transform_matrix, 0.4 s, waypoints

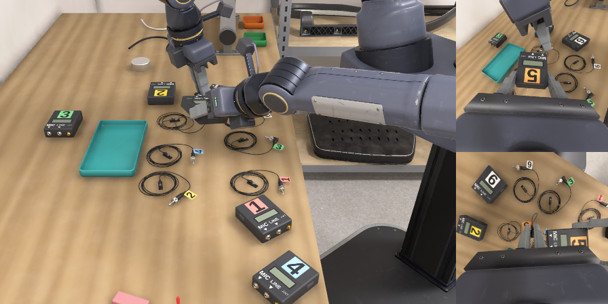R 442 -331 118, -22 3 -97, 11 99 1, 7. L 486 -238 120, 5 -82 -57, -96 12 -26, 64. Camera 943 403 586, -50 -64 -58, -79 61 0
right matrix: -0.969 0.109 -0.222 0.442 0.104 0.994 0.032 -0.331 0.224 0.008 -0.975 0.118; gripper: 0.007
left matrix: -0.278 -0.959 0.052 0.486 -0.560 0.118 -0.820 -0.238 0.780 -0.257 -0.570 0.120; gripper: 0.064

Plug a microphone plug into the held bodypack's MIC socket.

right matrix: -0.969 0.109 -0.221 0.442 0.105 0.994 0.032 -0.328 0.224 0.008 -0.975 0.118; gripper: 0.000
left matrix: -0.277 -0.959 0.053 0.486 -0.558 0.116 -0.821 -0.242 0.782 -0.257 -0.568 0.120; gripper: 0.054
